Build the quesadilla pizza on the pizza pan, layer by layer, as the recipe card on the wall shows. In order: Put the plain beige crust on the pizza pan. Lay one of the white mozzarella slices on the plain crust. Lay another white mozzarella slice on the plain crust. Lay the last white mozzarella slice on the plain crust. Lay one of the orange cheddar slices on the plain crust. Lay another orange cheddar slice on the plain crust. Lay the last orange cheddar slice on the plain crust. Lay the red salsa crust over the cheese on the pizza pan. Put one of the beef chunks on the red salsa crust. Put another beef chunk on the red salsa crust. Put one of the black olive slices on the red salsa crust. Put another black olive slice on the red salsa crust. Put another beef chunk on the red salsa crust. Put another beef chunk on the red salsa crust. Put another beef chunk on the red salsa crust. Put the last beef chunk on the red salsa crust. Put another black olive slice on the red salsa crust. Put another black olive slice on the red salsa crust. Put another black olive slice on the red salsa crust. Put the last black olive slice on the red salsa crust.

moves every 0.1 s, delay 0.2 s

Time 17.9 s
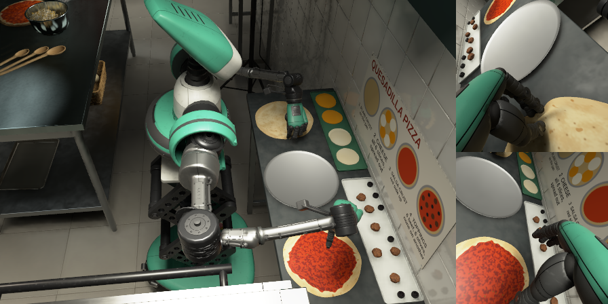C547 R574749407500600500543500590096t515488623i521606624m504606625r487607622l472604602e484706376 L560789539500600501488499599009t515475624i524453625m507450625r490460566l478461560e495758611

Lt501488498i498504499m499502498r500500497l501500497
Lm500504498
Lr500500497l501500497
Lr500500497
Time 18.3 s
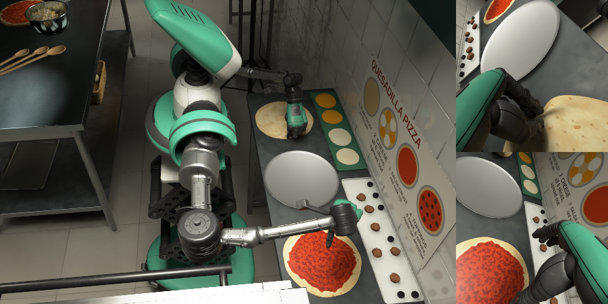C547 R574749408500600500543500590096t515488623i521606624m504606625r487607622l472604602e484706376 L560789539500600501488499599001t515469624i523454624m506452624r490460564l479461558e495758611

Lt501493499i500503499l500500498
Lr500500497l500500498
Lm500502500l500500498
Lt500492498m500503500r500499497l500499498
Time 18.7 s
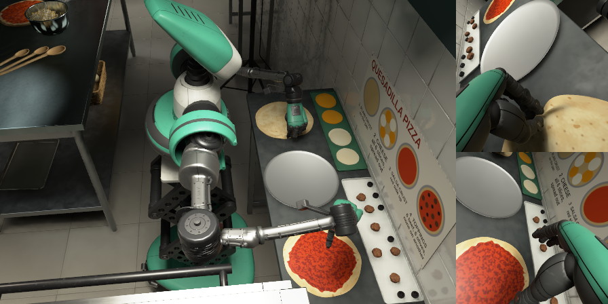C547 R574749408500600500543500590096t515488623i521606624m504606625r487607622l472604602e484706376 L560789539500600501488499599000t515468624i523454624m506454623r490460561l479461555e495758611

Ll500499498
Lr500499498l500499498
hold
L500500499t500491498r499499498l500499499
L500492495
L501481489r499499499
